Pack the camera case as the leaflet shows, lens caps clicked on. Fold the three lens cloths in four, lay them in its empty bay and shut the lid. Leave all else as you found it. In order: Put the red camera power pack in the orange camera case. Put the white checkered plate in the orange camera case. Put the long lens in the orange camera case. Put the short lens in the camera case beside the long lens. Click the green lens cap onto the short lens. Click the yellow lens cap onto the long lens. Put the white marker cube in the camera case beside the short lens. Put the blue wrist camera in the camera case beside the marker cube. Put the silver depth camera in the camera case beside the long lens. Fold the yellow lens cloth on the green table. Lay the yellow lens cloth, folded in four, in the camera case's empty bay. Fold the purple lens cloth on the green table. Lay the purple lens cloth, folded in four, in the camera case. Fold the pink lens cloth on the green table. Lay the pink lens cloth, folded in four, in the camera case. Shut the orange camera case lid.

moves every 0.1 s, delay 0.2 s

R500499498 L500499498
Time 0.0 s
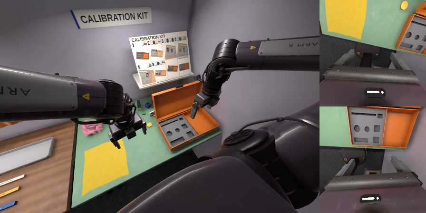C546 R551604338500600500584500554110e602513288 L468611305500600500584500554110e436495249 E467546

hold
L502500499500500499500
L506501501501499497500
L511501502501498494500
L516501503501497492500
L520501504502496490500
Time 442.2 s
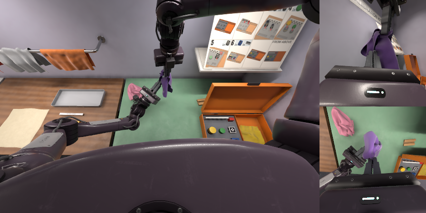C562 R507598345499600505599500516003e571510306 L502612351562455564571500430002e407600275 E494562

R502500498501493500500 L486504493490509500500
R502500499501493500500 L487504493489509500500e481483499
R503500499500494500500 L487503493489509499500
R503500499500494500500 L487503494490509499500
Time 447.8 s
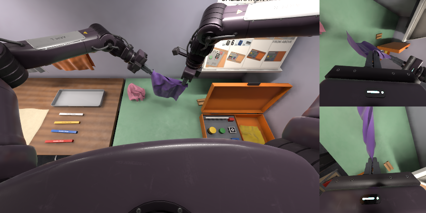C562 R530612344490599504541500591002e594517299 L489612362572569495569428508002e404541296 E494562

hold
hold
hold
R499500499500499500500 L499500498511509500500
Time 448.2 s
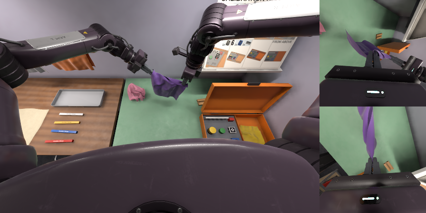C562 R530612344490599504541500591002e594517299 L489612362572569495569428508002e404541296 E494562

R499500500500498500500 L497500498521519500500
R500500501500497500500 L496500497524522500500
R500499501500497500500 L497499497524523499500
R500499500500497500500 L498500497524523499500
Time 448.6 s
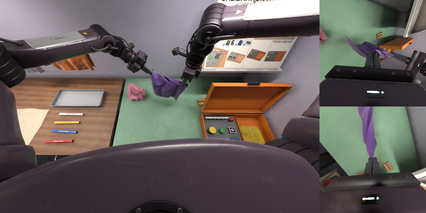C562 R530612344490599504539500592002e594518299 L489612362571570496569429487002e404539296 E494562

R500500500500497500500 L498500498525522499500e503491500
R500500501500497500500 L497500497525522500500
R499500501500497499500 L497499497524522500500
R499500501500498499500 L497499498524522499500
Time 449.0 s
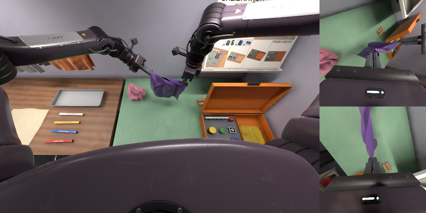C562 R530612345490599503535500594002e593517299 L488612361571570498555442441002e403535295 E494562

R500500500500498500500 L497500497524523499500
R500499500500497500500 L497500497524523500500
R500499501501497500500 L498500497524522500500e500501500
R500500501501497500500 L498500497525522500500
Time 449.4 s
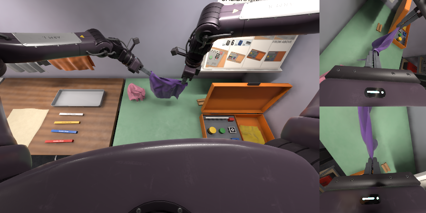C562 R530613346491600503531500595002e592517300 L487612361571570499529469409002e403532294 E494562

R500500501500498500500 L497500497525523500500e498504500
R500500501500498500500 L497499498524523501500e497506500
R500500501500497500500e498506504 L497500498524522501500
R500500501500497500500e499509505 L498500497524522501500e499501500
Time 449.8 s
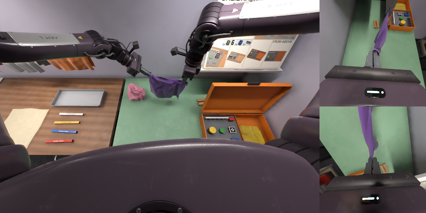C562 R530613347491600503527500596002e591517301 L486613360571570501491510401002e401532293 E494562

R500500501500497500500e498507505 L498499497524523500500
R500500501 L497500497525523500500e499502500
R500500501500498500500 L498500497525522501500e499503500
R500499501500497500500 L497500497524522501500e497504499
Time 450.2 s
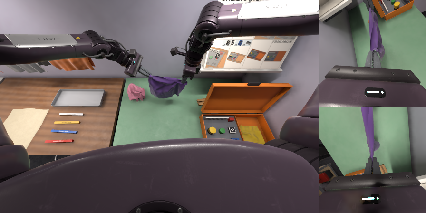C562 R530613348490600502523500597002e592520301 L485613359571570502463540416002e401531292 E494562

R500499501500497500500 L497499497524523501500
R500500501500497500500 L498500497524523502500e501501501
R500500501500497500500 L499499497525523502500e498505500
R500500501501498500500 L498500497524522501500
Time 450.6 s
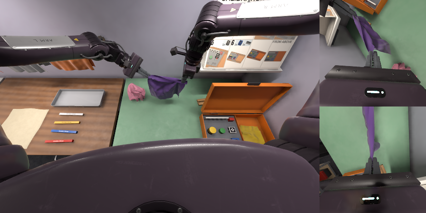C562 R530613349490600502520500598002e591520302 L484613359571570503439564453002e399531291 E494562

R499500501501498500500 L497500497524522501500e498502499
R499500501500497500500 L497500497524523502500
R500500501500497500500 L498499497525523502500e499503500
R500500501500498500500 L499499497525523501500
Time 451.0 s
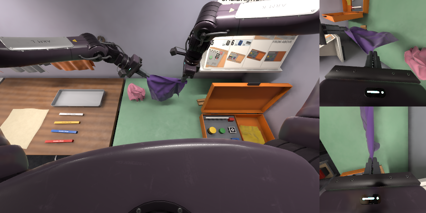C562 R530613350490599502516500599002e591520302 L483613358571570505430571501002e397532290 E494562

R500500501500498500500 L498501497524523502500e499503500
R500499501500497500500 L498500497524523502500
R500499502500497500500 L498500497524522502500e499502500
R500500502500497500500 L498499497524523503500e499502500
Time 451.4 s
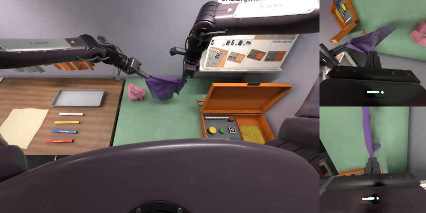C562 R530614351490600501512500599002e590520303 L482614357571570506437559550002e396532289 E494562

R499500501 L497500497524523503500e498505500
R499500501500498500500 L498499497524522503500
R500500501501497500500 L498500497524522503500e498502499
R500500501501497500500 L498500497525523503500
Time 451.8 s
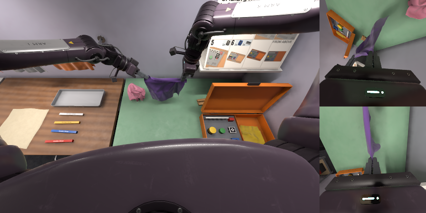C562 R530614353490600500508500600002e589520303 L481614357571570507460532586002e395532288 E494562

R500499501500497500500 L498500497524523503500e500501500
R500500502 L498499497524523503500
R500500501500498500500 L498500497522521503500e499502500
L498500498514513502500
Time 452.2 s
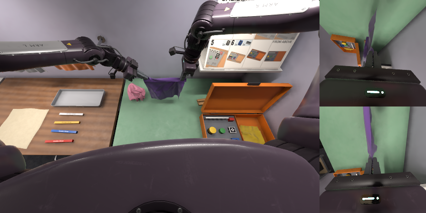C562 R529614354490599501503500600002e588519304 L481614356571570509491496600002e394532287 E494562

L499500498
R501500499
hold
hold
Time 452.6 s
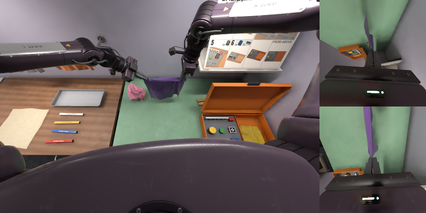C562 R529614354490599500502500600002e587520304 L480614355571570510512475596002e393532287 E494562

L499499499501500500500
hold
hold
hold
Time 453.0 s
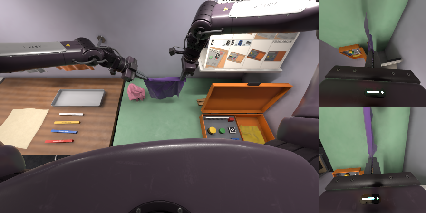C562 R529615354490599500502500600002e587520304 L480614355571570510511475596002e393532287 E494562

hold
hold
hold
hold
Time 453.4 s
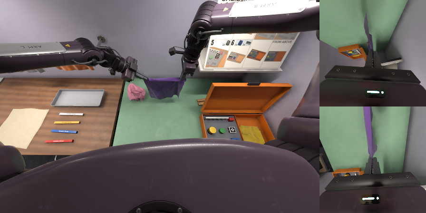C562 R529614354490599500502500600002e587520304 L480614355571570510511474596002e393532287 E494562

hold
R501509497 L500510496501500501500
R501519495 L501520494501500502500
R501524494 L501524494502501502500e503515506
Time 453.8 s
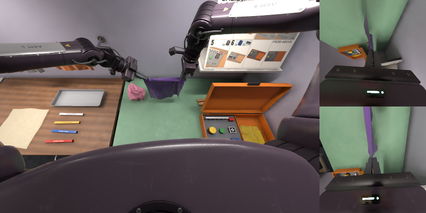C562 R529616354490599500502500600002e587520305 L480616355571570511511474596002e393533287 E494562

R501523493 L500524493502501502500e500518504
R500520487e504518504 L499521487502500502500e497514500
R500517480e507518502 L499517481503500502500
R501515477 L499515478503500503500
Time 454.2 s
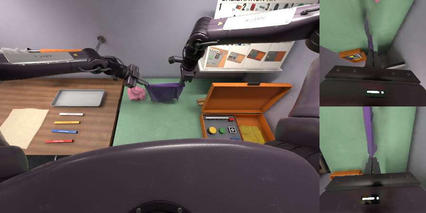C562 R529626351490599500502500600002e589526306 L480626351569572511513472595002e392539287 E494562

R501515478 L499516477503500503500e493510495
R501516479 L499516478503500502500e493515494
R500517479 L499516480503500502500e494511495
R500519477 L499519478503500503500e495509496
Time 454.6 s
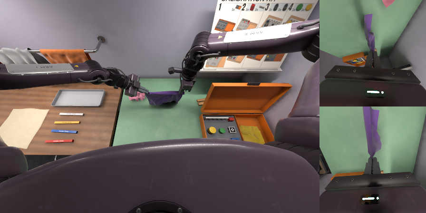C562 R529632343490599500502500600002e592530306 L480633344567573515514469594002e389541286 E494562

R500521475 L499521475503500504500
R500522474 L499522474503500505500
R501522473 L499522474503501504500
R501522473e503519501 L499522474503501504500
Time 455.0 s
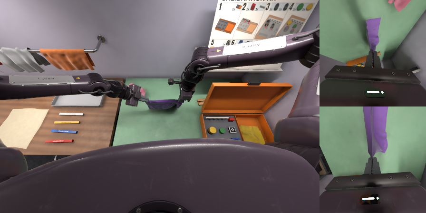C562 R529641333490599500502500600002e594534305 L480641334563575518515465592002e386545283 E494562

R500522474e504521501 L499522474504500504500e494519494
R500522474e503522500 L499522474504500504500
R500522474e504524499 L498522475503500504500
R501520476e503521499 L498520477502501504500e501506501
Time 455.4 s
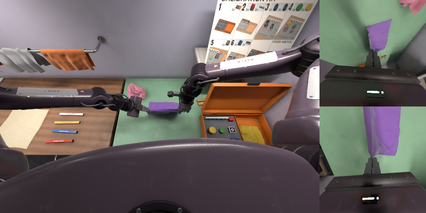C562 R529651322490599500502500600002e596541305 L480652323559578521518462591002e385551281 E494562

R501518478 L499518478502501504500e501510500
R501517479 L500517479502500503500
R501517479 L499517478502500503500
R500517478 L498516479502501503500
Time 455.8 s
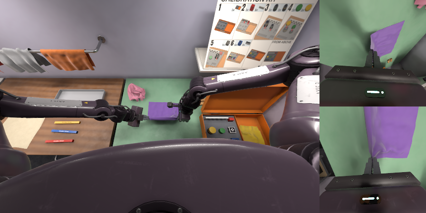C562 R529660312490599500502500600002e598550304 L479660313555580523521460589002e384556280 E494562

R500517478 L499517479502501503500
R501517479e500518497 L499518479502501503500
R501516481e501520495 L499516480502500503500
R501510487e499511498 L499509488
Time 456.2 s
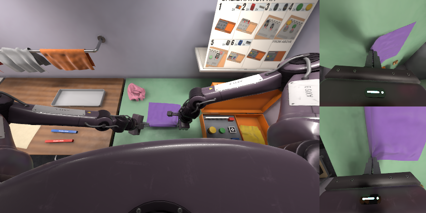C562 R529667303490599500502500600002e598555304 L479668304552582525524458588002e385562279 E494562

Re498503500 L499503495501500501500
hold
R501500501 L499500501500500501500
hold
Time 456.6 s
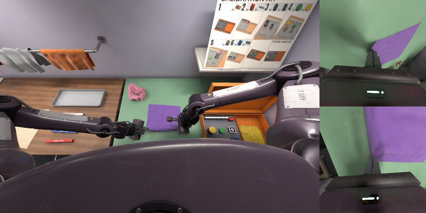C562 R528671299490599500502500600002e598561303 L479672300550582526525457587002e385565279 E494562

hold
R500505498 L500501498
R499510496500500499500 L501504497
R499513498 L501505497
